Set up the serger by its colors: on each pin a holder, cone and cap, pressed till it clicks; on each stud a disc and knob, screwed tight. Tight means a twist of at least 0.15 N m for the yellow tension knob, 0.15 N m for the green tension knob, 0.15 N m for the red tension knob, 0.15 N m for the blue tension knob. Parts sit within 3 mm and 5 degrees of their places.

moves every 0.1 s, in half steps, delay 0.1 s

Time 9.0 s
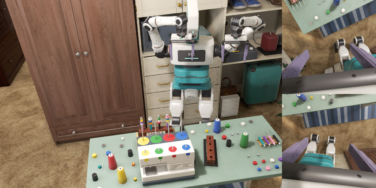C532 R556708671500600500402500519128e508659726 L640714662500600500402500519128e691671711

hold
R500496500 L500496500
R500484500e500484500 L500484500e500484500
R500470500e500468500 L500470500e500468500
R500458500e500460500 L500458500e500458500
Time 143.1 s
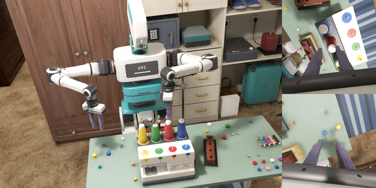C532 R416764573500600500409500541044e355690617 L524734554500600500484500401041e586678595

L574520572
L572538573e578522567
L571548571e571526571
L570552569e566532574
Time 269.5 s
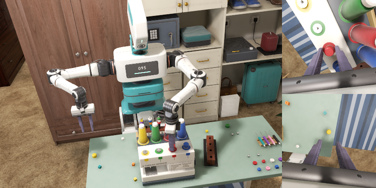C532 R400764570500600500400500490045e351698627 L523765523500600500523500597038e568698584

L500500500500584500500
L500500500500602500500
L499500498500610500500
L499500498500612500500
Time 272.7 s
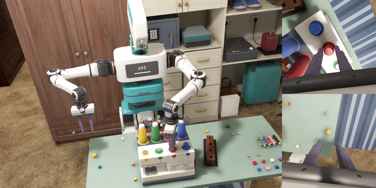C532 R400764570500600500400500490045e351698627 L523765523500600500481500402038e567699584

L500500500500390500500
L500500500500390500500
L500500500498388501500
L500500500498388501500
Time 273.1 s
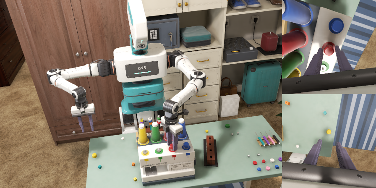C532 R400764570500600500400500490045e351698627 L523765523500600500568500427038e567699584

L500500500500390500500
Re502500499 L500500500500390500500e500492500
L500500500500390500500
L500500500500390500500
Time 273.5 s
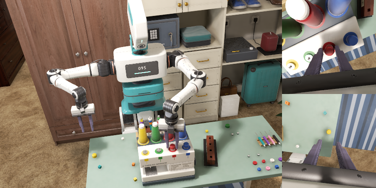C532 R400764570500600500400500490045e351698627 L523765523500600500600500491038e568698584

L500500500500388500500
L500500500500388500500
L500500500500390500500
L500500500500392500482
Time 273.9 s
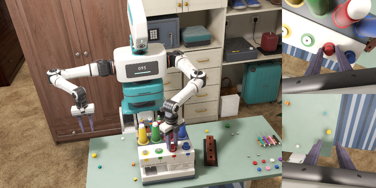C532 R400764570500600500400500490045e351698627 L523765523500600500573500568038e568698584

L500500500500406500500
L502500499500424500500
L502500499500456500500
L500500500
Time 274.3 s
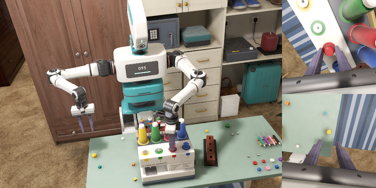C532 R400764570500600500400500490045e351698627 L523765523500600500518500598028e568698584

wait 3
L500500500500500500490
hold
hold
L499500498500530500500
L499500498500564500500
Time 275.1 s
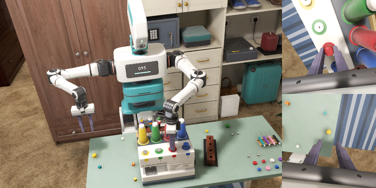C532 R400764570500600500400500490045e351698627 L523765523500600500516500599027e568698584

L499500498500588500500
L499500498500602500500
L499500498500610500500
L499500498500612500500
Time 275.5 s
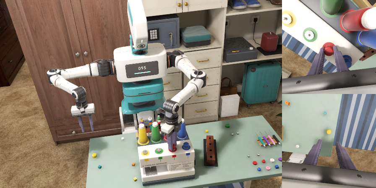C532 R401764570500600500400500490045e351698627 L523766523500600500576500564027e568698584

L499500498500612500500
L499500498500612500500
L499500498500612500500
L499500498498610501500
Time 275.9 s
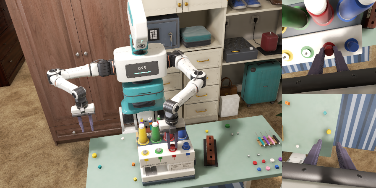C532 R400764570500600500400500490045e351698627 L523766524500600500599500486027e567698584

L499500498498610501500
L497500499500612500500
L497500499500612500500
L497500499500610500500
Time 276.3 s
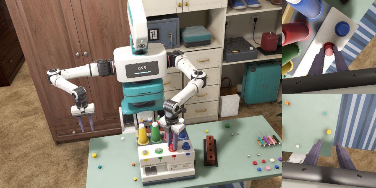C532 R401764570500600500400500490045e351698627 L523766523500600500556500417027e568699584

L497500499500610500500
L497498499500612500500
L497498499500612500500
L497498499500610500500
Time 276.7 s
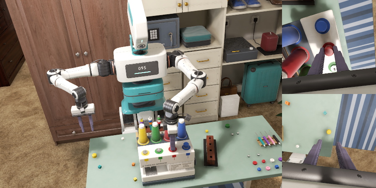C532 R401764570500600500400500490045e351698627 L523766523500600500487500401027e568699584

L497498499500610500500
L497498499500612500500
L498498501502612499500
L498498501502608499500
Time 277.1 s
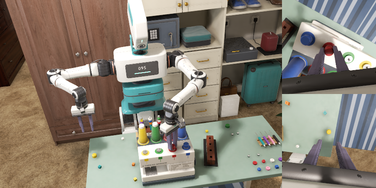C532 R401764570500600500400500490045e351698627 L523766523500600500412500452027e568699584

L498498501500594500500
L498498501500570500511
L498498501500514500500
L498498501500456500500
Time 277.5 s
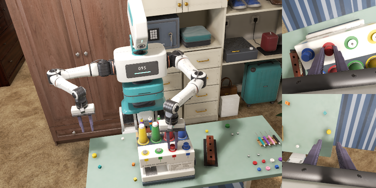C532 R401764570500600500400500490045e351698627 L523766523500600500400500508027e568699584

L498498501500416500500
L500500500500398500500
L502502499500390500500
L502502499500388500500
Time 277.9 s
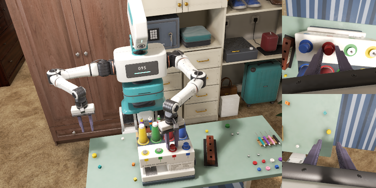C532 R400764570500600500400500490045e351698627 L523765523500600500410500457038e568699584

L500500500500390500500
L500500500500390500500
L500500500500388500500
L500500500500388500500
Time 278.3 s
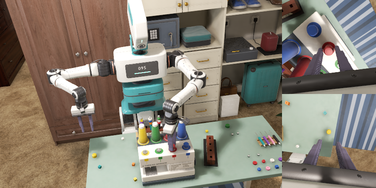C532 R400764570500600500400500490045e351698627 L523765523500600500481500402038e567699584

L500500500500390500500
L500500500500390500500
L500500500498390501500
L500500500498390501500
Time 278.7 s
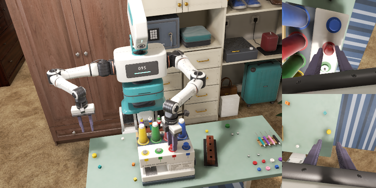C532 R400764570500600500400500490045e351698627 L523765523500600500552500414038e567699584

L500500500500388500500
L500500500500388500500e497492499
Re501498502 L500500500500390500500
L500500500500390500500
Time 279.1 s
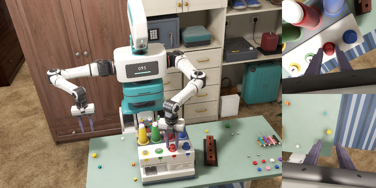C532 R400764570500600500400500490045e351698627 L523766523500600500598500481038e567699584

L500500500500390500500
L500502500500390500500
L500498500500390500500
L500498500500392500500
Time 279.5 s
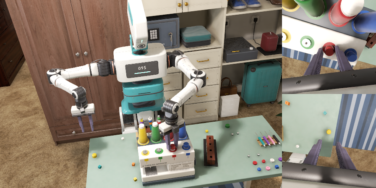C532 R400764570500600500400500490045e351697627 L523766523500600500580500560038e567698584

L500500500500404500500
L500500500500428500481
L501500502500488500500
L501500502500546500500
